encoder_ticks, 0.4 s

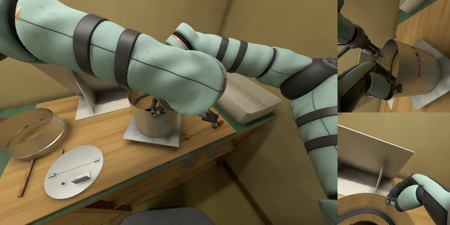R joints 105 46 -70 94 -130 74 -117, 594 24 195, -1 43 -90, 100 3 0, 0, tips 13 36 103, 17 44 105, 4 45 105. L joints 131 33 -84 113 136 -133 145, 417 13 193, -1 42 -91, -100 -2 0, 0, tips 13 -34 104, 18 -42 105, 2 -42 105. Torso joints 181. Base. Head -4 36. Camera 189 -7 447, 67 -5 -74, -7 -100 1
3246,2572,1252,3113,571,2891,721,0,13,36,103,17,44,105,4,45,105,3539,2428,1088,3335,3591,530,3696,0,13,-34,104,18,-42,105,2,-42,105,181,0,0,2048,2004,2457

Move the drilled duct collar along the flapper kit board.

3249,2502,1272,3124,627,2849,642,0,19,71,80,15,22,92,4,27,95,3694,2416,955,3364,3718,655,3785,0,18,-70,80,15,-17,89,5,-30,97,183,0,0,2048,2004,2457
